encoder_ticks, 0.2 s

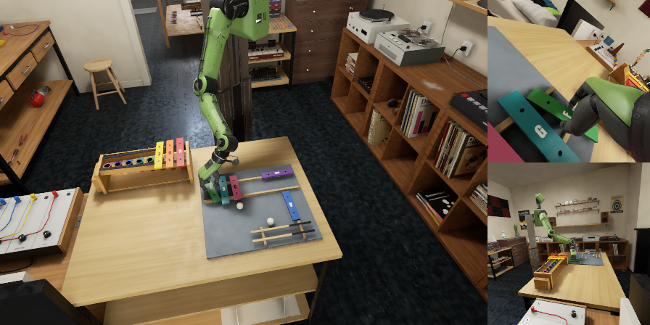R joints 6 36 56 -73 104, 334 -577 32, 0 0 -100, -36 -93 0, 14, tips 15 27 124, 15 67 125, 6 44 72, -10 41 64. Torso joints 883. Base. Camera 1067 -1097 981, -52 52 -68, 73 68 -3
2113,2455,2683,1215,3230,14,15,27,124,15,67,125,6,44,72,-10,41,64,883,0,0,2048

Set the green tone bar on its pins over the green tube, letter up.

2100,2460,2716,1191,3237,0,19,62,110,21,34,111,6,44,69,-10,41,61,883,0,0,2048
